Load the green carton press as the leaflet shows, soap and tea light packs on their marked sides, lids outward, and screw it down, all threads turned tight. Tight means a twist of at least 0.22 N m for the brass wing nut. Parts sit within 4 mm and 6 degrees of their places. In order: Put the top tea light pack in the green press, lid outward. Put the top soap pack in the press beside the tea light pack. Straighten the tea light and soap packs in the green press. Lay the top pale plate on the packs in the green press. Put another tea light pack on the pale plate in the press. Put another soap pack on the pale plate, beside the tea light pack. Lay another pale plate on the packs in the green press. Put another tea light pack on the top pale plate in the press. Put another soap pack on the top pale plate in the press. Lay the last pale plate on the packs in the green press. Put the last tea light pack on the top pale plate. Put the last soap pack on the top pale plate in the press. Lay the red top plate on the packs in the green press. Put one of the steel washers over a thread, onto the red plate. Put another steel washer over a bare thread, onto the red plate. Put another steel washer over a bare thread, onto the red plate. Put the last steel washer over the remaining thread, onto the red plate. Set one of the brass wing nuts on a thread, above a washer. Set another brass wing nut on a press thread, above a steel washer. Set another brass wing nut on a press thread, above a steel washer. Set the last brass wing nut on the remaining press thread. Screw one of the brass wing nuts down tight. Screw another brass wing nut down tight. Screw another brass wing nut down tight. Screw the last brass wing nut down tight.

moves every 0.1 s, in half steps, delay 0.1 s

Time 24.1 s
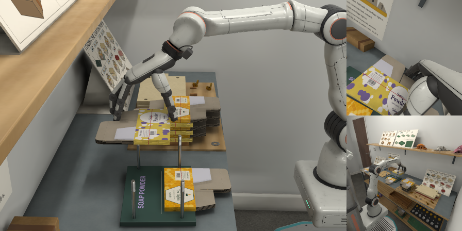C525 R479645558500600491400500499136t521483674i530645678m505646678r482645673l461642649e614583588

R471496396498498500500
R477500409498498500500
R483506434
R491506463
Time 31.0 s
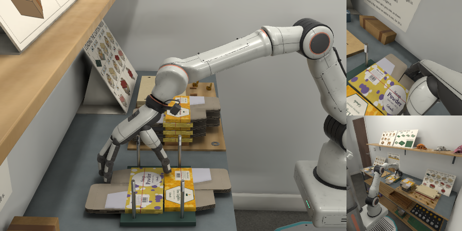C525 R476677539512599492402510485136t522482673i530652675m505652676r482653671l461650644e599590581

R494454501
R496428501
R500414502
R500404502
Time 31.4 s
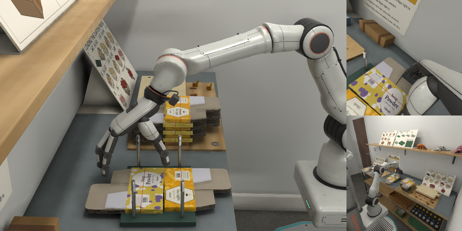C525 R475666538511599491402510485136t522482673i530651675m505652676r482653671l460650644e600590582

R500408502
R502428501
R502452501
R500476500
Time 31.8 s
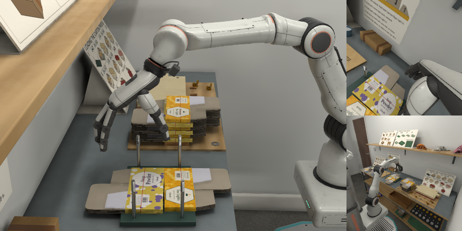C525 R475649539511599491402510485136t522482673i530651675m505652676r482653671l460650644e600590582

hold
R502498501
hold
R502500501
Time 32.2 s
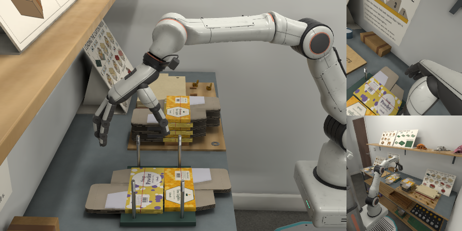C525 R475647538512599492402510485136t522482673i530651675m505652676r482653671l460650644e599590582

R500518500502504500500
R502536500502506500500
R503552497502508500500
R501562496504512501500
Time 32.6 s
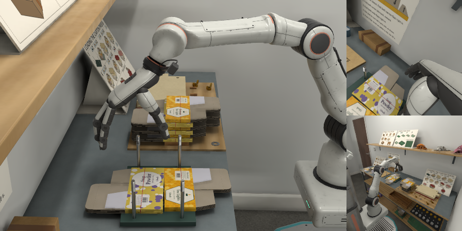C525 R475653538512599492401511488136t522482673i530651675m505652676r482653671l460650644e599590581

R500568494504512501500
R501562496504512499500
R503550497504510499500
R503536497502506500500
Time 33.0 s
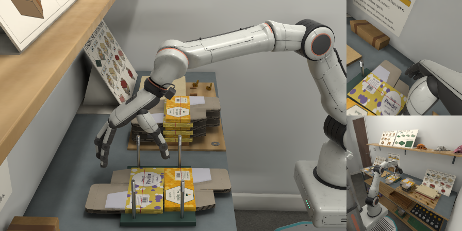C525 R475666537512599494401511497136t522482673i530651675m505652676r482653671l460650644e599591579

R502518501
hold
hold
hold
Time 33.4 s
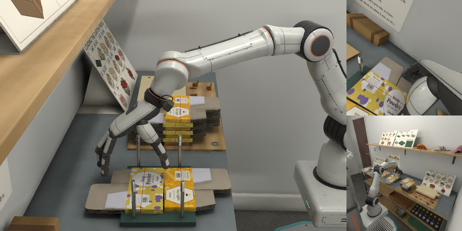C525 R475671537512599495401512499136t522482673i530651675m505652676r482653671l460650644e598591579

R500506500
R500516500500502502500
R500522500
R502520500
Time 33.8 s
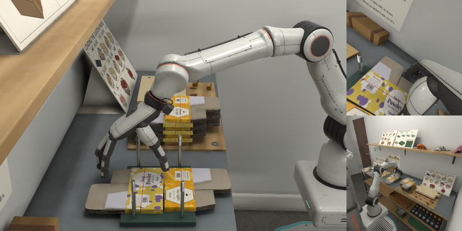C525 R475674536511599495401511500136t522482673i530651675m505652676r482653671l460650644e598592578

R502520500
R500516502
R500510502
hold
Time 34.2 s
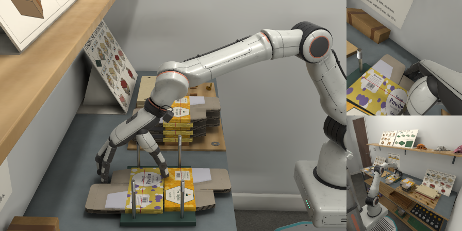C525 R474678536511599495401511500136t522482673i530651675m505652676r482653671l460650644e597592578

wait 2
R502496500
R501498498
R503498495
R503498495
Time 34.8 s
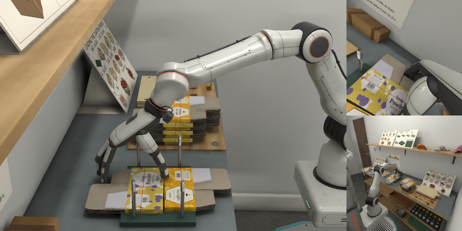C525 R474678536511599495401511500136t522482673i530651675m505652676r482653671l460650644e597592578

R501496496
R501498496
hold
R502498500
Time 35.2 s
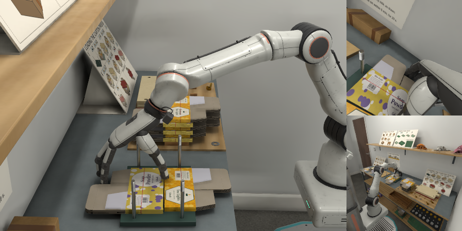C525 R474678534511599495401511500136t522482673i530651675m505652676r482653671l460650644e597592577

hold
hold
R501498506
R502498508i500501500
R502498508
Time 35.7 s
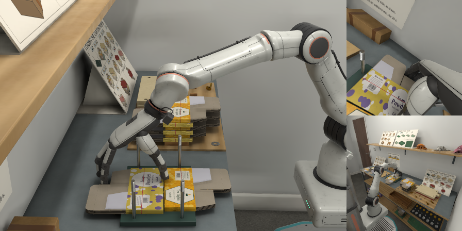C525 R474678534511599495401511500136t522482673i530651675m505652676r482653671l460650644e597592577

hold
Ri500499500
hold
R502494501
R502474501
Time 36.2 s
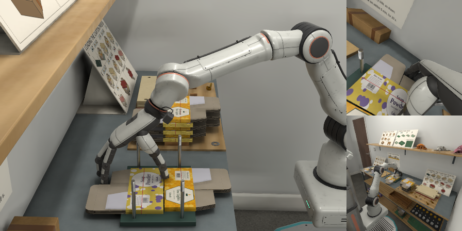C525 R474678535511599495401511500136t522482673i530651675m505652676r482653671l460650644e597592578

R502450501
R500428502
R500412502
R502408501
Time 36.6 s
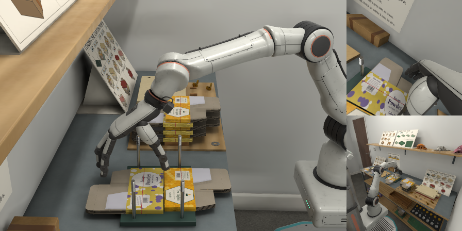C525 R474666535511599495401511500136t522482673i530651675m505652676r482653671l460650644e599591578

R502410501
R502430501
R502454501
R502476501
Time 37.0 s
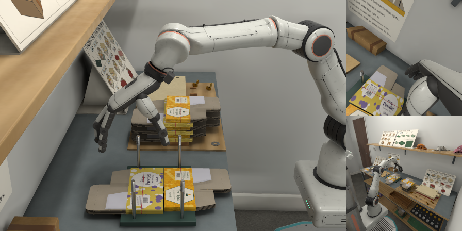C525 R474649535511599495401511501136t522482673i530651675m505652676r482653671l460650644e598591578

hold
hold
R511498501500508500500t500501501i500499501m500497501r500497501l500496503
R521496503500518502500t500507503i500494503m500491501r500492502l500494503
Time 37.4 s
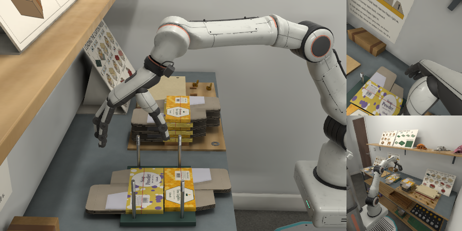C525 R475648535511599495401511501136t522482673i530651675m505652676r482653671l460649644e599591578

R534496504503526503500t500510503i500490503m500490501r500490501l500496502
R540498504502532501500t500507502i500497501m500499501r500496501l500499501
R540498504502534501500t500497499i500497500m500498500r500499500l500504498
R540498504504536501500t499499500i500498500m500497500r500498500l500499501
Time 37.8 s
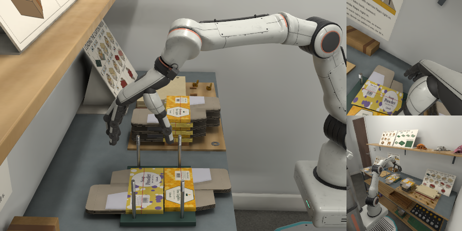C525 R482648536508599494403509522133t522490676i530645678m505645678r482645673l460645647e606587578

R544498503504536501500t499508502i500496501m500499500l500497502
R542500504504534499500t500505501i500499500m500499500l500495503
R543500506504534499500m500499500
R542500504504532499500
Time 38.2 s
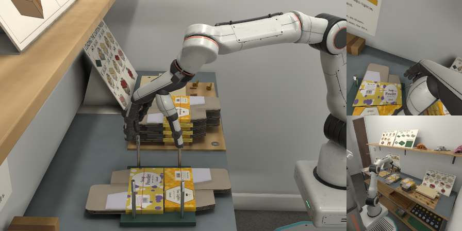C525 R490647536504600494413507548127t521494677i530641678m505642678r482642672l460642649e612585577

R544498503504534499500
R544498503504534499500
R542500504504534499500l500501500
R542502504504534499500
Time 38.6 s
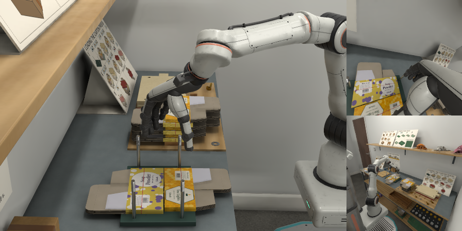C525 R499647537501600495428504569128t522492677i530641678m505641678r482642673l460641649e614585576

R542500502504534499500
R542500502504534499500
R540500502504534499500
R542502504504534499500
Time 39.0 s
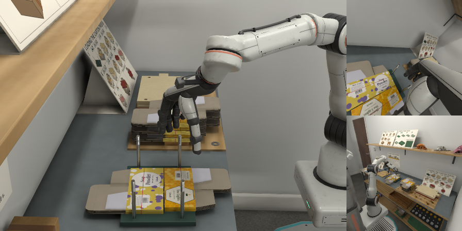C525 R508647537498600497449502586128t522492677i530641678m505641678r482642672l461640650e615585574

R544508503504534499500
R549516504503536497500
R556536502501536498500
R561556503502532500500
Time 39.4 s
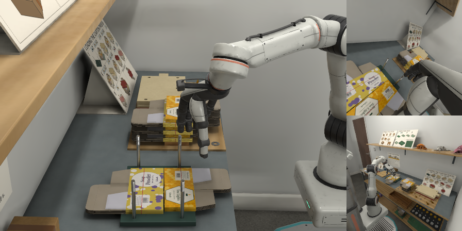C525 R518650538497600500474500597128t522492677i530641678m505641678r482642672l461640650e615585572

R563572505504528499500
R561576505503524497500
R547564505501518498500
R534544504500512498500
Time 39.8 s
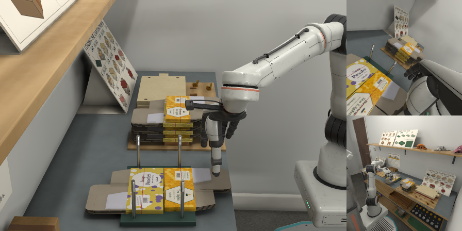C525 R529664538496600502492498600128t522492677i530641678m505641678r482642673l461640650e617585572

R519520503
R507504502
hold
hold
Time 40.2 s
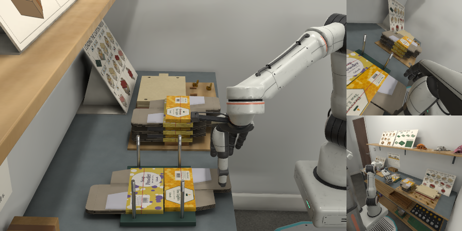C525 R534670539496600502497498600128t522492677i530641678m505641678r482642672l461640650e618584572

hold
hold
R500520500500502500500
R500540500
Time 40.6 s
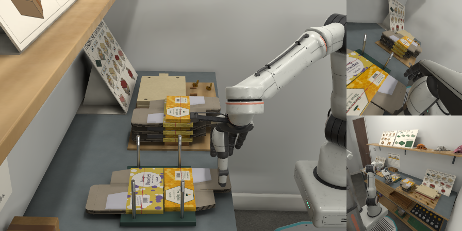C525 R534670539496600502497498600128t522492677i530641678m505641678r482642672l461640650e618585572

R500542500
R500532502
R501518504
hold
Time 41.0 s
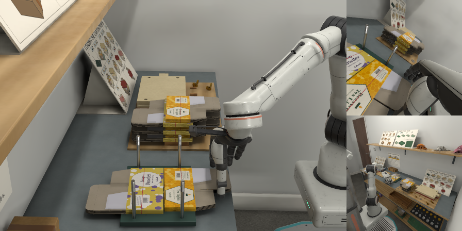C525 R533679538497600502498498600128t522492677i530641678m505641678r482642672l461640650e616586570

hold
Rt500503500i500497500m500497500r500497500l500497501
Rt500508500i500491500m500491500r500491500l500492503
Rt500512500i500488500m500488500r500488500
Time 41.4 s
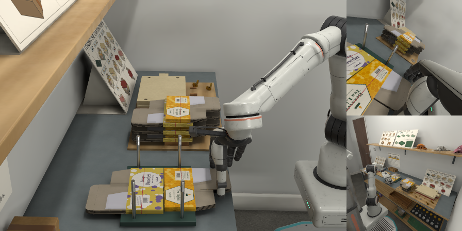C525 R533679539497600502498498600124t522494677i530639678m506639678r482640672l461636652e616586570

Rt500511500i500488500m500488500r500488500l499496502
Rt500502500i500499500m500500501r500495500l499502499
Rt500508501i500497501m500501500r500497500l499502499
Rt500515501i500494501m500499500
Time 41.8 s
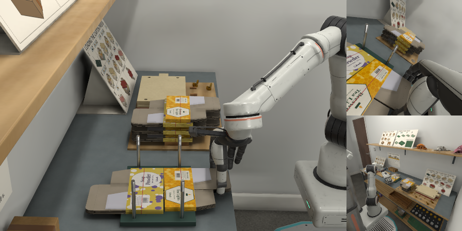C525 R533679538497600502498498600107t522503677i530631678m505631678r482627672l461629654e616586570

Rt500515501i500491501m500496500
Rt501515500i499489500m500495499r500499500l500499501
Rr500499500
Rl500498501
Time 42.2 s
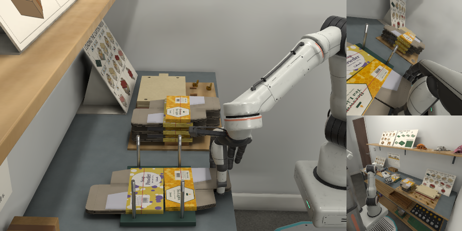C525 R533679538497600502498498600103t521505677i530630678m505630678r482626672l461629654e616586570

Ri500490501m500496500r500499500
R500498500
R500498498
R497498497
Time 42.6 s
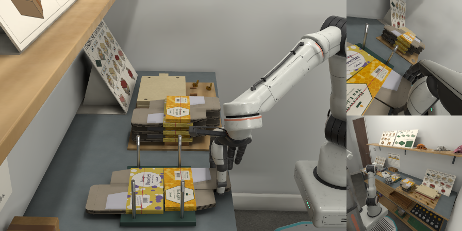C525 R533679538497600502498498600103t522506677i530630678m505630678r482625672l461627655e616586570

R493498498
R491498498
R492498500
R492498502
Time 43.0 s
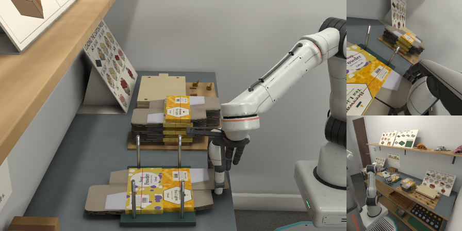C525 R531679537497600502498498600103t521506677i530630678m505630678r482625672l461627655e614586569

hold
hold
hold
hold
R500498500500502500500
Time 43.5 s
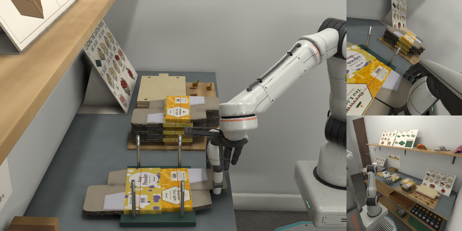C525 R531679537497600502498498600103t521506677i530630678m505630678r482625672l461627655e614587569

R500498498
R500498498500502500500
R500498500500502500500
R500498500500502500500
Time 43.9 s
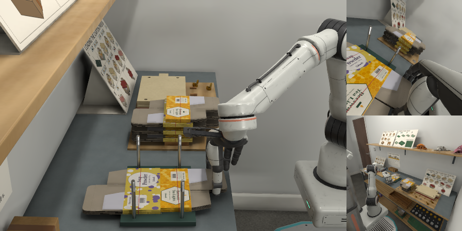C525 R530679537497600502500498600103t521506677i530630678m505630678r482625672l461627655e613587568

hold
R502498501
R505498503
R509498502
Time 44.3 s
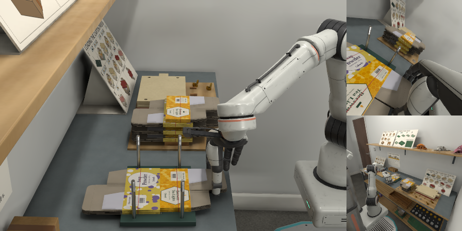C525 R531679537497600502500498600103t521506677i530630678m505630678r482625672l461627655e613587568

R511500501
R509500502
R505498503
hold
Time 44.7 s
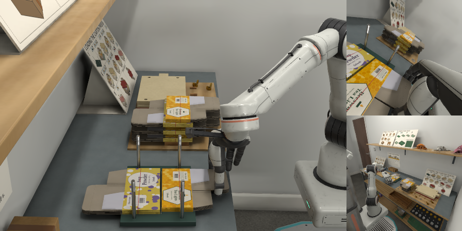C525 R532679537497600502500498600103t522506677i530630678m505630678r482625672l461627655e614587569

hold
Rt501511500i499492500m500497500
Rt500504500i500497500m500499500
Rt500499500i500501500m500501500r500501500
Rt500499500i500501500m500502500r500502500l500501499
Rt500499500i500502500m500502500r500503500l500502499
Rt500498500i500502500m500503500r500503500l500504499
Rt500494500i500506500m500505500r500507500l499509497
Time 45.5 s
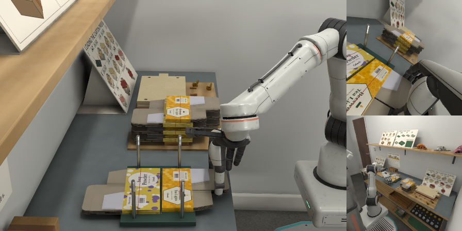C525 R532679537497600502500498600108t522503677i530633678m505632678r482628672l462625656e614587568

R502498501t500488500i500509500m500510500r500513500l499514495
Rt500486499i500513499m500514500r500518500l499515493
Rt500485497i500514497m500515498r500518498l500515492
Ri500508497
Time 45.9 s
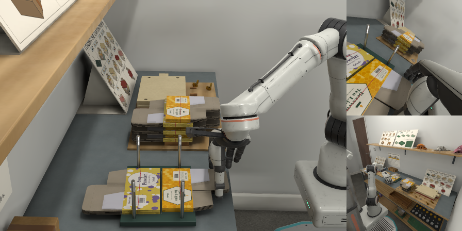C525 R532679537497600502500498600131t521491676i530644678m505643678r482642673l460639650e614587569

Ri500503499r500505499l500505497
Rl499505497
hold
Rl499503498
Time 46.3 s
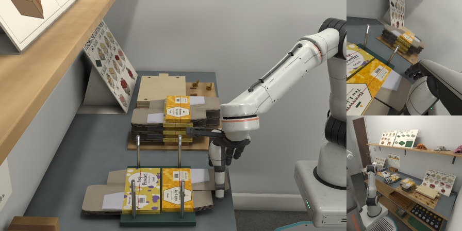C525 R532679537497600502500498600136t521481674i530652675m505653676r482653671l461648645e614587569

hold
R500494502
R500474502l500501499
R500448502
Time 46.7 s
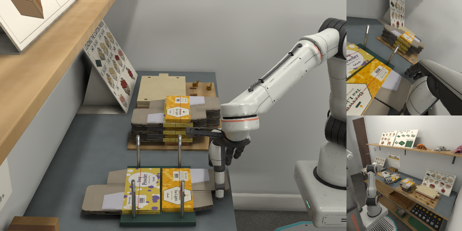C525 R532678537497600502500498600136t521481674i530651676m505653676r482653671l461648645e614586569

R502420501
R500404500500498500500l499503498
R494400493500492500500l499503498
R484410486500486498500
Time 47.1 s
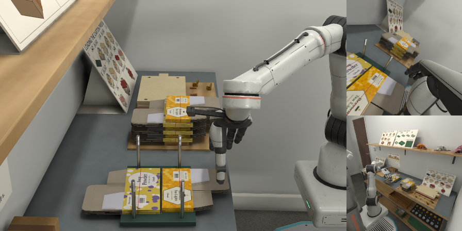C525 R532663537496600502500498600136t521481674i530651676m505653676r482653671l461645647e617585571

R471438474500476498500l500503498
R463476466498468499500l500503498
R457492461498462499500
R457498461496462499500l499504498
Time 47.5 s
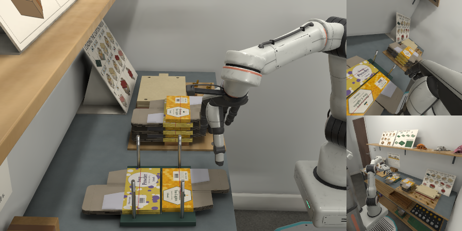C525 R526649531498600501483499598136t521481674i530651676m505653676r482653671l462643648e615586569

R459498461496464499500
R459498461496464501500
R459498459494464501500l499505497
R459498459494464500500
